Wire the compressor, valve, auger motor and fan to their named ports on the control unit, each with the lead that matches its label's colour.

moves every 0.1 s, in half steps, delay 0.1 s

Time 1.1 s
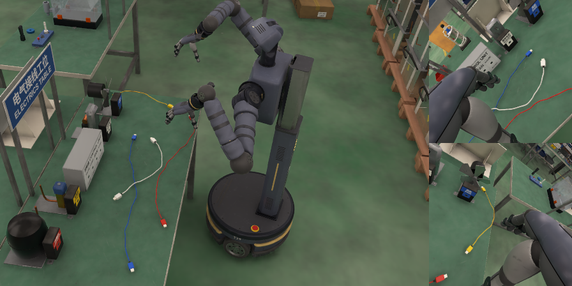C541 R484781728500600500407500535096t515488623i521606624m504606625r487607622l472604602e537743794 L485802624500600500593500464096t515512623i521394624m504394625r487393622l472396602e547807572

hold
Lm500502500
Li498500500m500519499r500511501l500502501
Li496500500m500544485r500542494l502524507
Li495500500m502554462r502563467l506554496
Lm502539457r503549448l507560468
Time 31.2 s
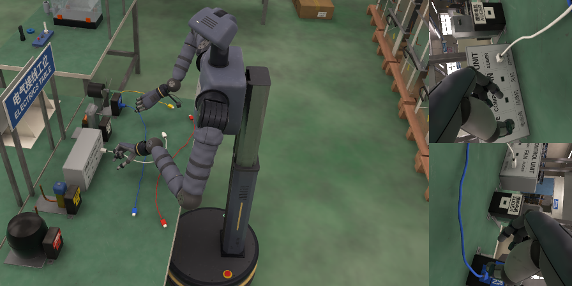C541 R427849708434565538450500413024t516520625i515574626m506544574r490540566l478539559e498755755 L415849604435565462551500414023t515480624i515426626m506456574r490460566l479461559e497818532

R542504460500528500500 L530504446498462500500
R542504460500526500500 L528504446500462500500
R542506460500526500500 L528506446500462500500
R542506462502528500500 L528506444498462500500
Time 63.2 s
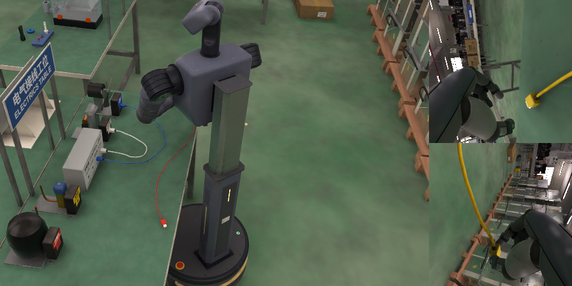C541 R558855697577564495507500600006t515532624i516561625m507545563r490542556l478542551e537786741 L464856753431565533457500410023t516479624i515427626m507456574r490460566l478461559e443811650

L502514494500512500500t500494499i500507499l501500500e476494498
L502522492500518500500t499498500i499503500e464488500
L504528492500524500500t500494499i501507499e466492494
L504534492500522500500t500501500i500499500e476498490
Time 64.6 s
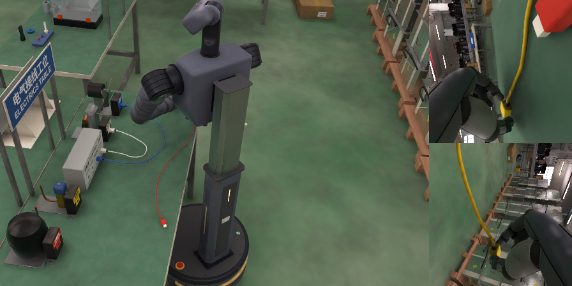C541 R557855697577564495507500600006t515532624i516561625m507545563r490542556l478542551e537786741 L466868751439564547439500421016t515475624i515432625m507456574r490460566l479461559e436811647

Lt500492500i500505500
Lt501496499i501506498
Lt502488496i502513495m500500497r500500497l500500498
Lt502482493i503519492
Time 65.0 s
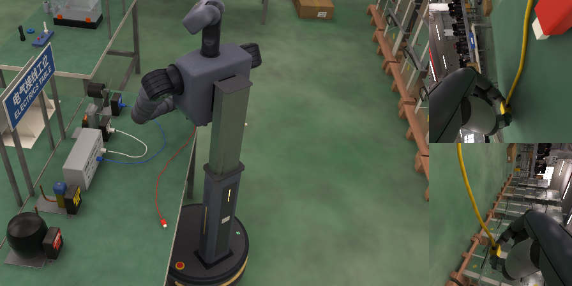C541 R558855697577564495507500600006t515532624i516561625m507545563r490542556l478542551e537786741 L466868751439564547439500421007t515469625i516438626m507456574r490460566l479461559e437811647

Lm500500497r500500497l501500497
Lt502480493i503520493m500500497r500500497
Lm500500497r500500497l501500498
R498498502 L498498498m500500497r500500497l500500498
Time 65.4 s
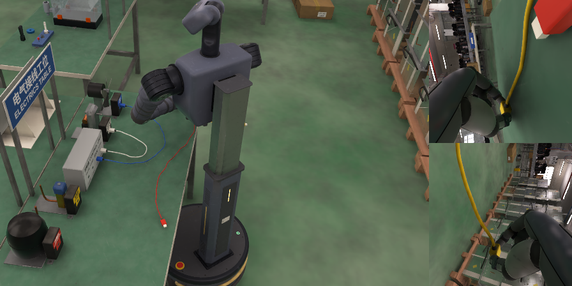C541 R558855697577564495507500600006t515532624i516561625m507545563r490542556l478542551e537786741 L466868751439564547439500421006t515468624i515440625m507456569r490460561l479460556e437811648

R494490518500496500500 L494484492
R486482538500492500500 L490468484500498500500t503480493m500500497r500499497l500500498
R478474560500488500500 L486448474500496500500
R474466576500484500500e496426534 L482432464500494500500m500500497l500499498
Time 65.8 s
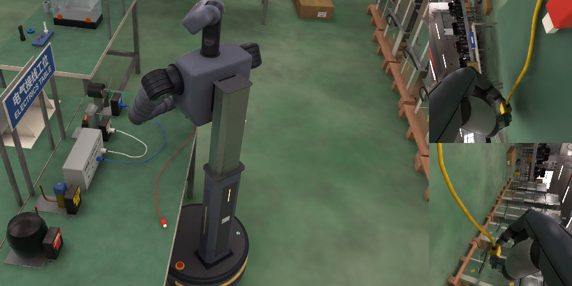C541 R555851705577564499501500600006t515532624i516561625m507545563r490542556l478542551e537779745 L464862748439564546440500420006t515468624i515440626m507456566r491460558l479460553e432811645

R470460584500482500500 L478424460500492500500
R466460586500480500500 L476422456500492500500m500499498r499499499
R460462580500474500500e514432522 L472428450500490500500e458492472
R452464572502468500500e514446516 L468436442500486500500r499499499l500499499e462494470
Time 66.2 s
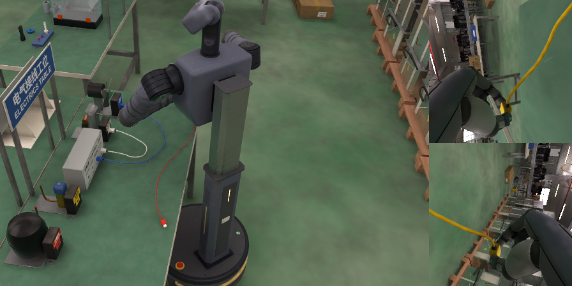C541 R547843724576564511485501599006t515532624i516561625m507545563r490542556l478542551e538762752 L458845738437565542445500417006t515468624i515440626m507455563r490459557l479459552e422809638

R448470556502466500500e500460508 L464450434500482502500
R446476540502464500500e492472504 L462462428500480502500
R444482526500462500500e486484498 L458476422500478500500r500498499
R444486516500462500500e482488498 L456486420500476500500
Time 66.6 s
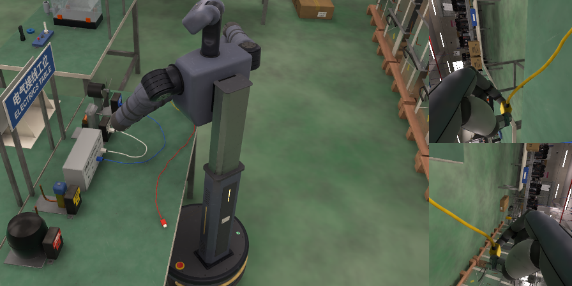C541 R537838734571564529463500593006t515532624i516561625m507545563r490542556l478542551e538756753 L451837724432564535455501411006t515468624i515440626m507455563r490458556l478458551e417809631

R446490510500464500500e482492498 L456492420498474502500
R446492506500464502500e486494498 L456496420498474502500
R446492506500464502500e492496498 L456496422500474500500
R448492506500464500500e494492500 L458494422500474500500
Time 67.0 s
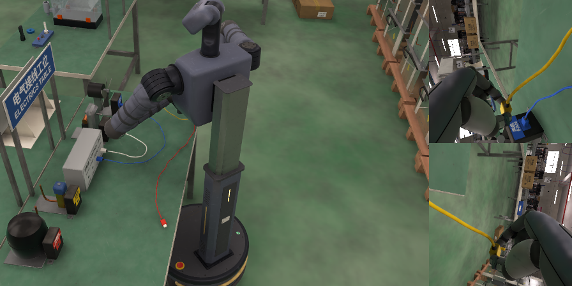C541 R524835737561564547439500579006t515532624i516561625m507545563r490542556l478542551e534754752 L441835706427565521472500404006t515468624i515440626m507455563r490457556l478458551e413810619

R450492504500464500500e496492500 L460494424500476502500
R454492504500466500500e500492500 L462496432500478502500
R464494504500474500500e504492502 L470498448500482500500
R478496504500484502500e506494502 L482498466498488500500
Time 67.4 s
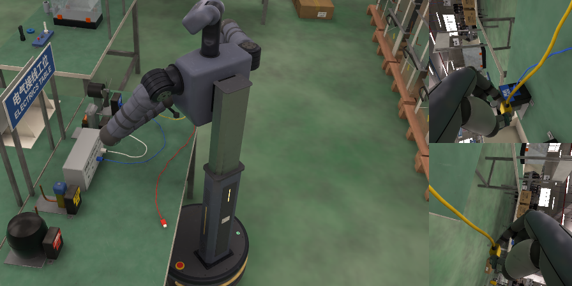C541 R513834739547564561420501561006t515532624i516561625m507545563r490542556l478542551e533752752 L432834690424564509489501401006t515468624i515440626m507455563r490457556l478458551e410809606

R490500502500492502500 L492500484
L498498496
hold
hold
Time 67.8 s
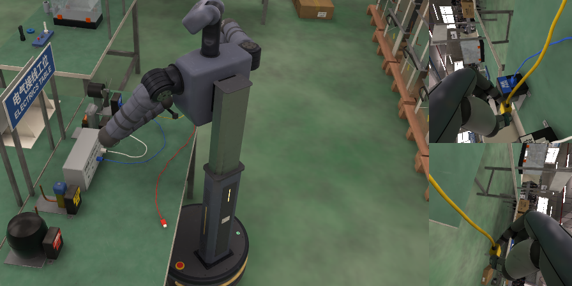C541 R511833739543564564417500556006t515532624i516561625m507545563r490542556l478542551e534751753 L431833687424565506492500400006t515468624i515440626m507455563r490457556l478458551e410808603

hold
B500500505
B499500515
B499500527
R496498498 L498500498 B498500537
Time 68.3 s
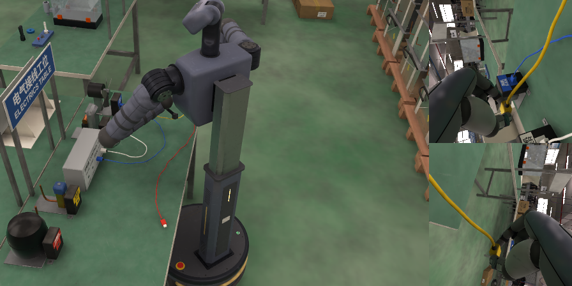C541 R508834739541564565416500554006t515532624i516561625m507545563r490542556l478542551e529751753 L429833684424564503495499400006t515468624i515440626m507455563r490457556l478458551e411808598

B498500546
B497500554
L500500498 B497500562
B497500568
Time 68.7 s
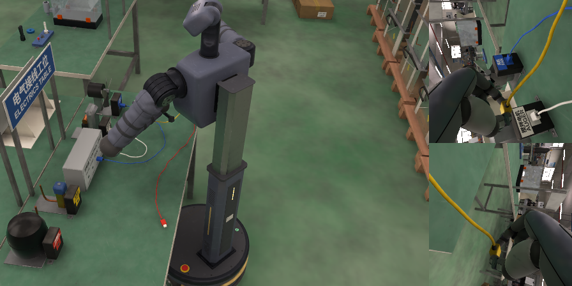C541 R491833735531564570409500541006t515532624i516561625m507545563r490542556l478542551e509751752 L422833670424565492510500401006t515468624i515440626m507455563r490457556l478458551e417808581

R500500498 L500500498 B496500572
B496500576
B496500578
B496500579
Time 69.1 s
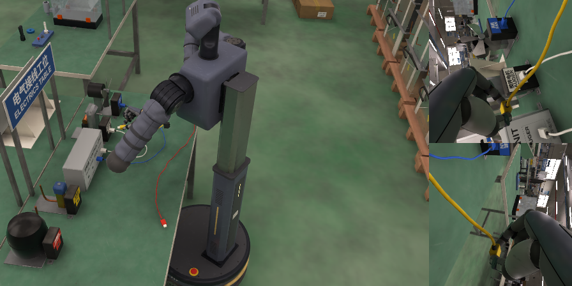C541 R471833727517564575403500522006t515532624i516561625m507545563r490542556l478542551e488751748 L416833649427565477529500404006t515468624i515440626m507455563r490457556l478458551e427808563

B496500577
B496500575
B497500571
B497500566
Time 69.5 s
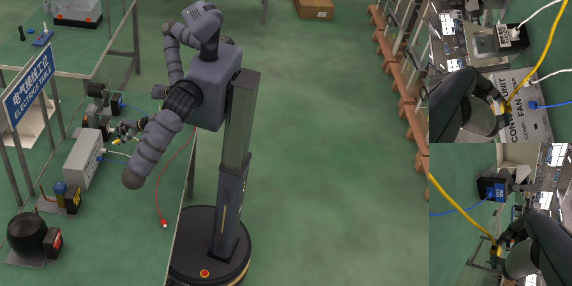C541 R447833710497564577400500496006t515532624i516561625m507545563r490542556l478542551e455751733 L414833621435565459553500415006t515468624i515440626m507455563r490457556l478458551e450808539

B497500559
B497500551
B498500542
B498500533
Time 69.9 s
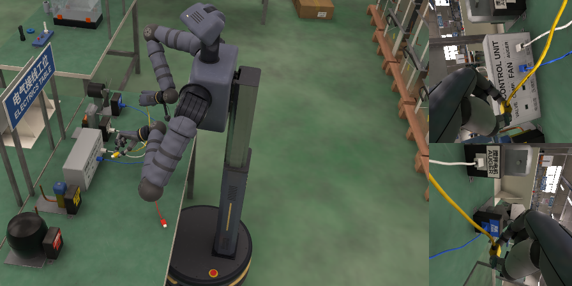C541 R435833696484564575402500479006t515532624i516561625m507545563r490542556l478542551e439751721 L417833602443565449567500426006t515468624i515440626m507455563r490457556l478458551e465808528

R500500502 L500500502 B499500523
B500500512
R502500504 L500500504
hold
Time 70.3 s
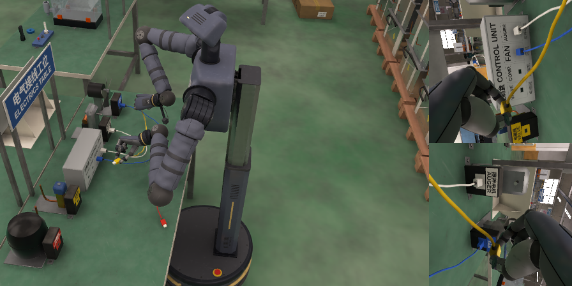C541 R431833691479564574404500473006t515532624i516561625m507545563r490542556l478542551e435751718 L419833596447565445571500430006t515468624i515440626m507455563r490457556l478458551e470808526

hold
hold
hold
hold
